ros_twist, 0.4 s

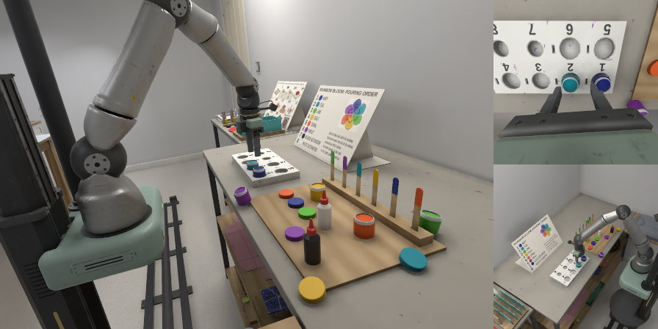R 480 227 97, 0 0 -100, 6 -100 0, 56. Base. Camera 208 -686 383, 24 91 -33, 95 -29 -11

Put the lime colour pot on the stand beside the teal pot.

twist: {linear: {x: 0.089, y: -0.181, z: 0.091}, angular: {x: -0.01, y: -0.04, z: -0.06}}
gripper: {position: 0.060}
cmd_vel: {linear: {x: 0.000, y: 0.000}, angular: {z: 0.000}}
